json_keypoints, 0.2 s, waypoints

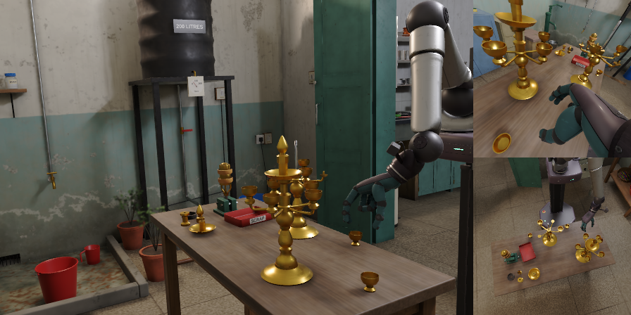R 555 163 129, 38 16 -91, 39 -92 0, 63, tips 15 8 124, 24 86 125, 7 86 125, -10 40 66, -21 39 60. Base. Camera 1190 1016 462, -34 -93 -15, -94 35 -5
{"arm": {"points": [508.9, 143.4, 238.5, 539.0, 200.7, 129.3, 570.9, 124.4, 129.4], "thumb": [14.8, 8.0, 124.4], "index": [24.0, 85.7, 125.3], "middle": [6.6, 85.6, 125.4], "ring": [-9.7, 40.3, 66.0], "little": [-21.3, 39.0, 59.6]}, "base": [0.0, 0.0, 0.000]}

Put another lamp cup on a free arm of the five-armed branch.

{"arm": {"points": [529.8, 196.5, 207.4, 552.2, 260.0, 99.7, 596.6, 189.4, 99.6], "thumb": [14.9, 8.4, 124.4], "index": [24.0, 85.2, 125.3], "middle": [6.6, 86.5, 125.4], "little": [-21.0, 39.1, 59.2]}}
